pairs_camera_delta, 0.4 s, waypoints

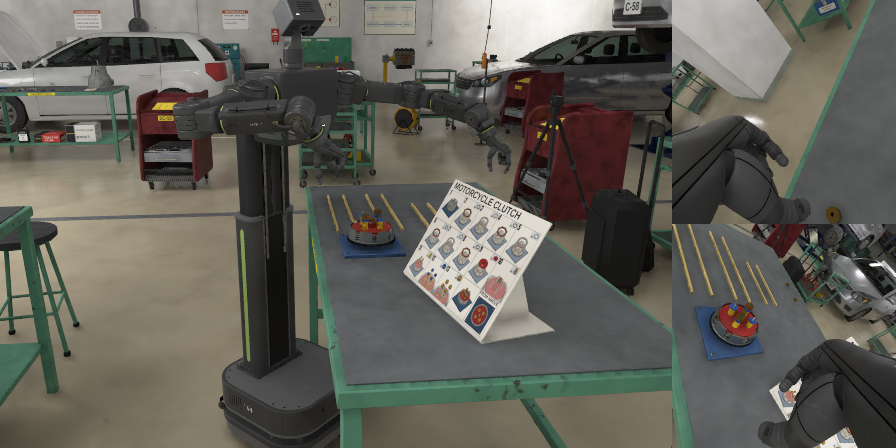R -21 -116 1536, 0 95 31, 76 -20 62, 21, tips 13 16 104, 13 62 105, 5 36 62, -9 33 56, -18 33 49. L 565 -189 2061, -4 94 33, -90 -18 40, 22, tips 13 -15 104, 13 -64 105, 6 -36 62, -8 -34 55, -18 -33 50. Base. Camera 1504, 0 -95 -31

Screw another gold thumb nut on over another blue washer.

R: position x=+0 y=+1 z=-1 rotation rx=+0.1 ry=+0.0 rz=+0.0 thumb thumb_x=+0 thumb_y=+0 thumb_z=+0 index index_x=+0 index_y=+0 index_z=+0 middle middle_x=+0 middle_y=+0 middle_z=+0 ring ring_x=+0 ring_y=+0 ring_z=+0 little little_x=+0 little_y=+0 little_z=+0 | L: position x=+23 y=-17 z=+30 rotation rx=-0.7 ry=-7.1 rz=-5.2 grip=-1 thumb thumb_x=+0 thumb_y=+0 thumb_z=+0 middle middle_x=+0 middle_y=+0 middle_z=+0 little little_x=+0 little_y=+0 little_z=+0 | base forward=+0 left=+0 turn_left=+0.0
